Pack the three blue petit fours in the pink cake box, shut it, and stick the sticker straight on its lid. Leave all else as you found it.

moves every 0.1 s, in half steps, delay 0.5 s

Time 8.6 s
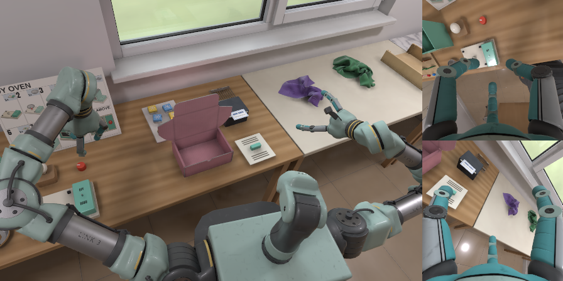C551 R613669416475550583589478540142t500418647i571541647m429541647e686670338 L421667389478597510582513556054t500535647i531482647m469482647e415628323

B515509442
B513508450
B510506459
B508505469
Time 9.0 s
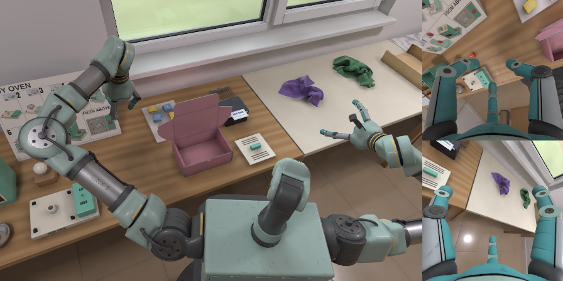C551 R633669406495550587596478519142t500418647i571541647m429541647e687670313 L440667424481597515593513535054t500535647i531482647m469482647e418628360

B506504478
B503502488
hold
hold
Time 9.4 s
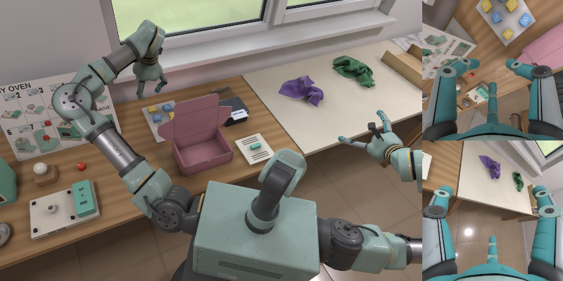C551 R646669395509550586598478503142t500418647i571541647m429541647e684670297 L459667445484597518597513520054t500535647i531482647m469482647e426628384

hold
hold
hold
L500506500500506500500
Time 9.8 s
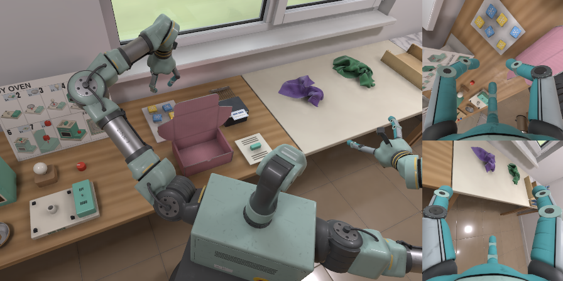C551 R650669392514550586597478497142t500418647i571541647m429541647e682670292 L466667452485597519598513514054t500535647i531482647m469482647e428628390

L501514498500514500500
L504530499500526500500
L507542503498536500500
L508554506498544500500
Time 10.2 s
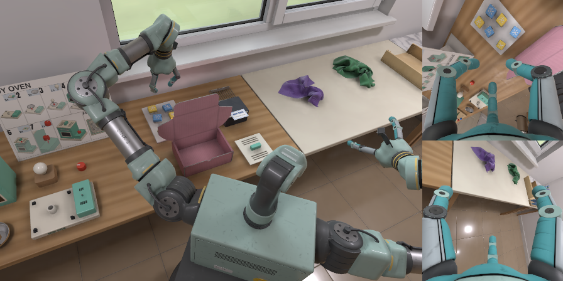C551 R650669391514550586597478497142t500418647i571541647m429541647e682670293 L466667451485597519598513514054t500535647i531482647m469482647e428628390

L511558510498548500500
L513562509498550499500
L513562511498550499500
L515562511498550499500
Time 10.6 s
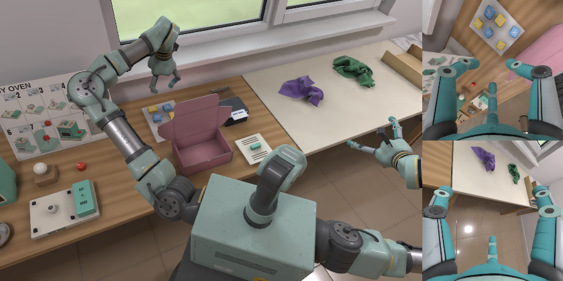C551 R650669391514550586598478497142t500418647i571541647m429541647e682670293 L466670452486597520599513506054t500535647i531482647m469482647e427630391

L515562511498550499500
L515562511498550500500
L515562511498550500500
L515562511498550500500
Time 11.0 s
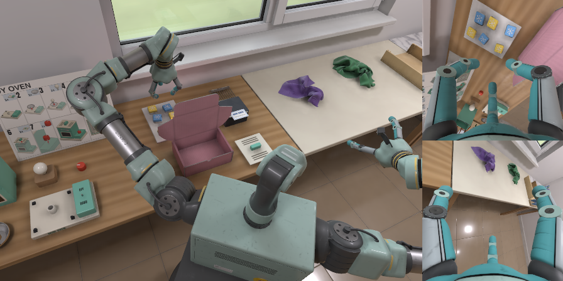C551 R650669391514550586598478497142t500418647i571541647m429541647e682670293 L468679454491597522597513480054t500535647i531482647m469482647e424636392

L515562513498550499500
L515564513500550498500
L517564512500550498500
L517564512500550498500
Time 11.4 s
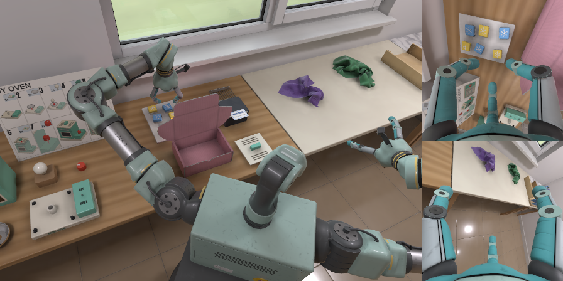C551 R650669391514550586598478497142t500418647i571541647m429541647e682670293 L471689456497598521588512455054t500535647i531482647m469482647e423642394

L519564512498550500500
L517564512498550500500
L519564512498550500500
L519564512498550500500
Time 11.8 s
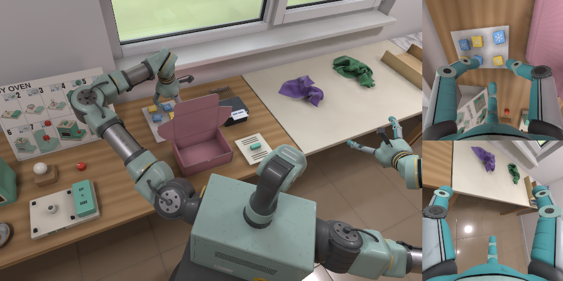C551 R650669391514550586598478497142t500418647i571541647m429541647e682670293 L474699458503598520573512432054t500535647i531482647m469482647e423647395

L519564512498550499500
L519564512498550499500
L519560512500548498500
L516550508500540500500
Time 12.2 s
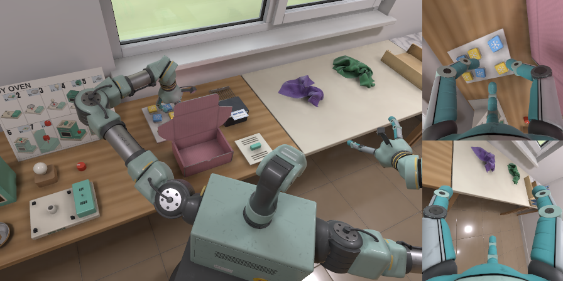C551 R650669391514550586597478497142t500418647i571541647m429541647e682670293 L477710460508598517552511415054t500535647i531482647m469482647e424651398

L512536505500528500500
L507522503500518500500
L504510501500510500500
L502504500
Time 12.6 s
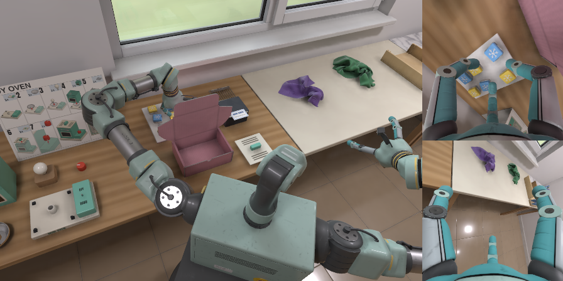C551 R650669391514550586597478497142t500418647i571541647m429541647e682670293 L480720462513598513527509404054t500535647i531482647m469482647e426655402

hold
hold
hold
L502508500
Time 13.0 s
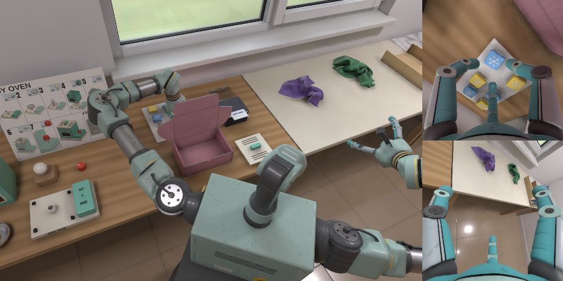C551 R650669391514550586598478497142t500418647i571541647m429541647e682670293 L482727463515598511511509401054t500535647i531482647m469482647e428657404

L504522499
L506540501
L506552501500498500500
L506552501e511516512
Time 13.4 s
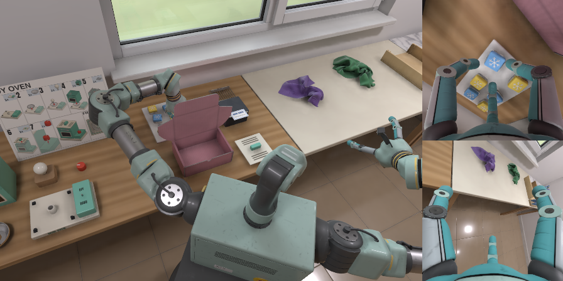C551 R650669391514550586597478497142t500418647i571541647m429541647e682670293 L482727463515598510510509401054t500535647i531482647m469482647e428657404

L504544499
L501526498
hold
hold
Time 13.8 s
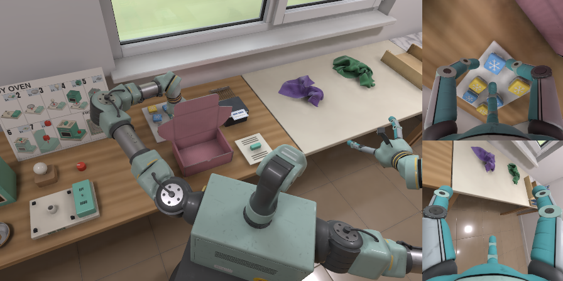C551 R650669391514550586597478497142t500418647i571541647m429541647e682670293 L483732464515598510510509401054t500535647i531482647m469482647e429659405

L500500498
hold
hold
hold
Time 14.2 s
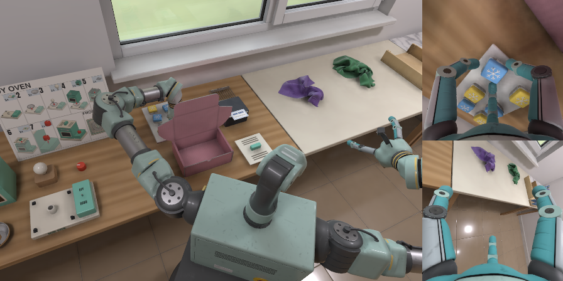C551 R650669391514550586598478497142t500418647i571541647m429541647e682670293 L484738464515598510511509401054t500535647i531482647m469482647e430661407

hold
Lt500495500i495503500m505503500
hold
Lt500495500i495503500
Lt500500499i495503500m500500499
Lt500501500i495503500
Li495503500
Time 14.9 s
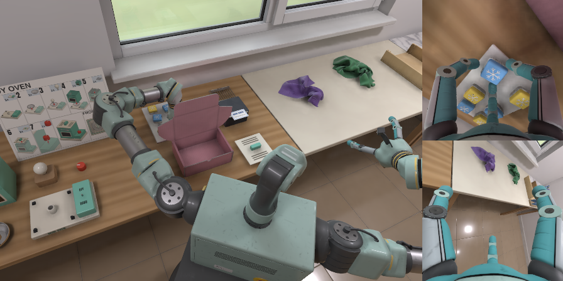C551 R650669391514550586597478497142t500418647i571541647m429541647e682670293 L484738464515598510511509401053t500534647i530483647m470483647e430661407

Li495503500
Li495503500m499500501
Li495503500
Li494503499
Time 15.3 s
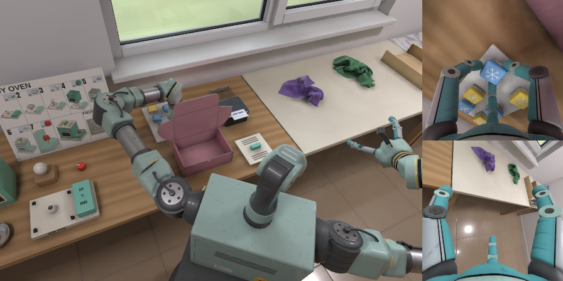C551 R650669391514550586597478497142t500418647i571541647m429541647e682670293 L484738464515598510511509401045t500532646i524486647m472483646e430661407

Li494503500
Li495503500
Li495503500
Li495503500
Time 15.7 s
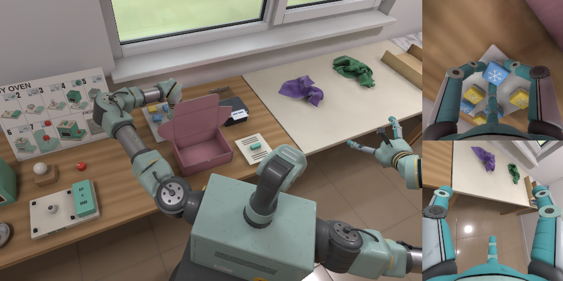C551 R650669391514550586598478497142t500418647i571541647m429541647e682670293 L484738464515598510511509401042t500533647i518489647m471483647e430661407

Li494503500
Li494503500
Li494504499
Lt500496499i496503497m505503498
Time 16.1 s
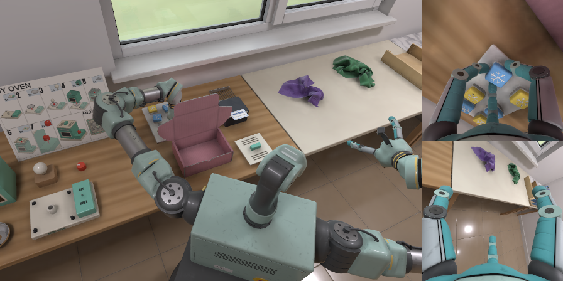C551 R650669391514550586598478497142t500418647i571541647m429541647e682670293 L484738464515598510511509401038t500533647i513493647m471483647e430661407

Lt500495499i496503497m506504498
hold
L500490498
L497476497
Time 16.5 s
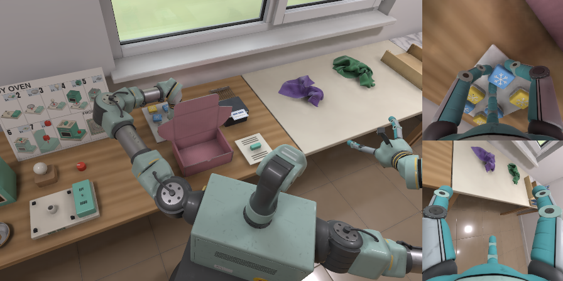C551 R650669391514550586598478497142t500418647i571541647m429541647e682670293 L484738464515598510511509401033t500533647i506496647m471483647e430661407

L488452495500498500500m504502499
L472424488500496500500
L449406477500492500500
L424400465500488500500
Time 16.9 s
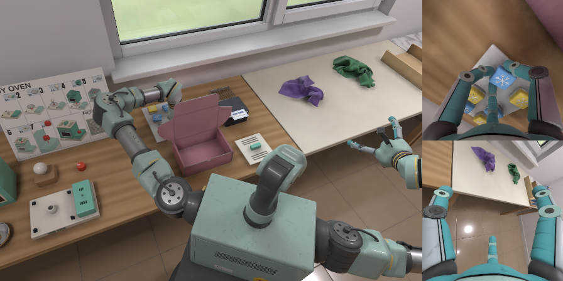C551 R650669391514550586597478497142t500418647i571541647m429541647e682670293 L484738464515598510511509401029t500531647i505497646m473484646e430661407

L404404451500486500500
L393414437500486500500
L393424423500488500500t500496499i497501498m504503499
L398436407500488500500t500495499i496502498m505503499
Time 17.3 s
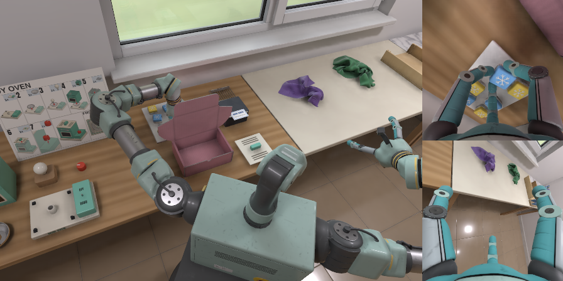C551 R650669391514550586598478497142t500418647i571541647m429541647e682670292 L480729463515598511513509401028t500530647i505497646m474484646e427657403

L410448390498488500500
L425462374498486500500
L447478363498486500500
L468494356500484500500
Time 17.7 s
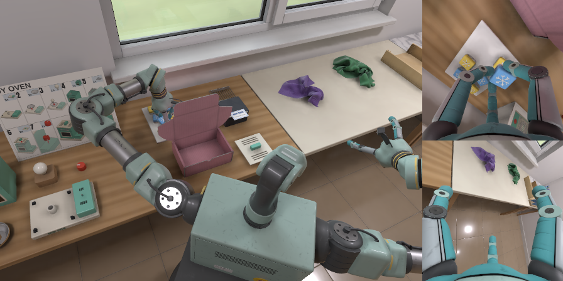C551 R650669391514550586597478497142t500418647i571541647m429541647e682670292 L465715454514598512520509402027t500530647i504498646m474484646e415656390

L499510358500484502500
L533524369499482502500e483574445
L568532397499482502500e496528482
L602532437498482500500
